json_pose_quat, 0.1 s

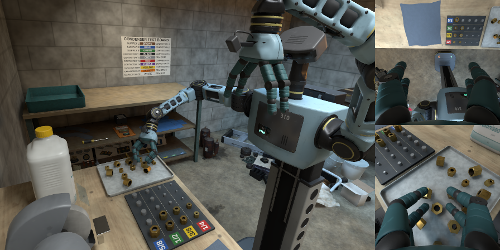R 523 -340 49, 49 53 -69, 73 -68 -1, 33, tips 19 -25 131, 19 25 131, -19 25 131, -19 -25 131. L 443 157 452, 0 0 -100, 0 -100 0, 112, tips 19 66 131, 19 -66 131, -19 -66 131, -19 66 131. Base. Camera 819 489 581, -49 -78 -38, -86 52 5
{"right": {"position": [0.523, -0.340, 0.049], "rotation": [0.159, -0.844, -0.366, -0.358], "gripper": 0.033, "thumb": [0.019, -0.025, 0.131], "index": [0.019, 0.025, 0.131], "middle": [-0.019, 0.025, 0.131], "ring": [-0.019, -0.025, 0.131]}, "left": {"position": [0.443, 0.157, 0.452], "rotation": [0.000, -1.000, 0.000, 0.001], "gripper": 0.112, "thumb": [0.019, 0.066, 0.131], "index": [0.019, -0.066, 0.131], "middle": [-0.019, -0.066, 0.131], "ring": [-0.019, 0.066, 0.131]}, "base": [0.000, 0.000, 0.000]}

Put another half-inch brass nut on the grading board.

{"right": {"position": [0.522, -0.339, 0.037], "rotation": [0.158, -0.846, -0.362, -0.358], "gripper": 0.025, "thumb": [0.019, -0.020, 0.131], "index": [0.019, 0.020, 0.131], "middle": [-0.019, 0.020, 0.131], "ring": [-0.019, -0.020, 0.131]}}
